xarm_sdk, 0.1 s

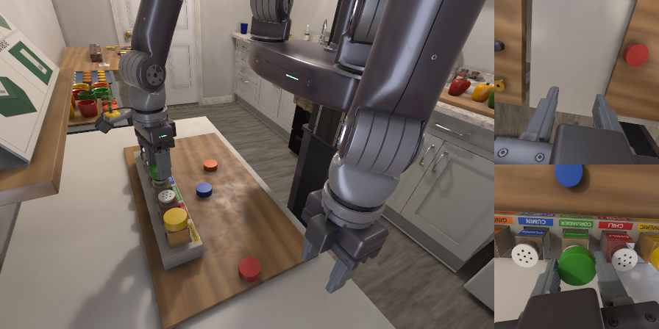R 466 23 146, 0 0 -100, -23 97 0, 46. L 298 401 163, 0 0 -100, 0 -100 0, 47. Base. Camera 525 525 495, -43 -71 -57, -88 47 7
right.set_servo_cartesian([465.9, 22.5, 146.2, -179.9, -0.3, -166.5])
right.set_gripper_position(417)
left.set_servo_cartesian([298.2, 400.9, 163.4, -179.8, 0.0, 0.0])
left.set_gripper_position(422)
base.move(0.0, 0.0, 0.0)

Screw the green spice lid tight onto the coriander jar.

right.set_servo_cartesian([467.4, 19.0, 130.2, -180.0, 0.4, -166.5])
right.set_gripper_position(363)
left.set_servo_cartesian([298.5, 401.0, 163.2, -179.8, 0.0, 0.0])
base.move(0.1, -0.1, 0.0)
